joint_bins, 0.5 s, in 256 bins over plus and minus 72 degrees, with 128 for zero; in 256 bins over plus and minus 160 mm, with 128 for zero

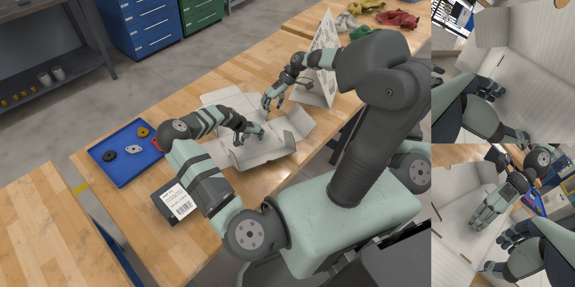R joints 126 24 30 78 0 -56 -87, 547 -129 106, -4 1 -100, 2 100 1, 30, tips 12 18 104, 18 60 105, 4 61 105, -11 61 102. L joints 111 20 55 94 21 -21 -98, 495 -12 14, 10 -2 -99, 2 100 -2, 68, tips 11 1 104, 16 -78 106, 3 -80 105, -10 -81 102. Torso joints 617. Base. Camera -117 311 814, 62 -17 -76, -34 -94 -7

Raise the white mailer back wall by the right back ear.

121 126 129 118 125 145 113 96 128 128 128 128 128 128 128 128 128 128 128 128 128 128 128 128 128 128 128 215 128 128 128 128 128 128 128 128 128 128 128 128 127 128 128 128
